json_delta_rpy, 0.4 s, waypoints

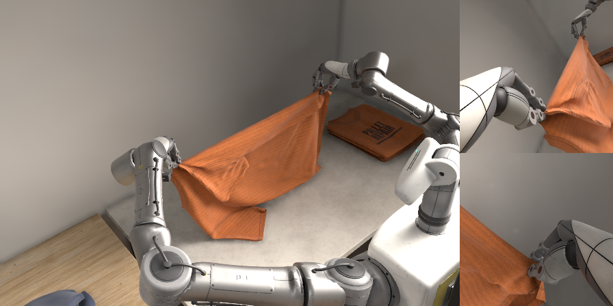R 729 -338 363, 45 14 -88, 84 25 47, 0, tips 17 40 135, 25 55 136, 8 57 136, -11 52 131. L 720 279 363, 27 -40 -88, -50 72 -48, 0, tips 17 -43 135, 26 -55 136, 7 -51 135, -11 -51 131. Base. Camera -292 746 1195, 67 -44 -60, -60 -80 -8

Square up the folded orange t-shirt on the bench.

{"right": {"position": {"x": 57.4, "y": 1.0, "z": -47.7}, "rotation": {"roll": -0.7, "pitch": 1.6, "yaw": -0.1}, "thumb": {"thumb_x": 5.9, "thumb_y": 42.7, "thumb_z": -22.9}, "index": {"index_x": -6.6, "index_y": -24.6, "index_z": -12.5}, "middle": {"middle_x": -2.5, "middle_y": -13.2, "middle_z": -7.5}, "ring": {"ring_x": 0.0, "ring_y": -0.1, "ring_z": 0.0}}, "left": {"position": {"x": 58.0, "y": 1.2, "z": -47.5}, "rotation": {"roll": 1.7, "pitch": 1.1, "yaw": 0.3}, "thumb": {"thumb_x": 6.0, "thumb_y": -40.2, "thumb_z": -22.0}, "index": {"index_x": -8.4, "index_y": 25.8, "index_z": -12.9}, "middle": {"middle_x": -2.0, "middle_y": 11.9, "middle_z": -7.0}, "ring": {"ring_x": 0.0, "ring_y": 0.1, "ring_z": -0.1}}, "base": {"forward": 0.0, "left": -0.1, "turn_left": 0.0}}
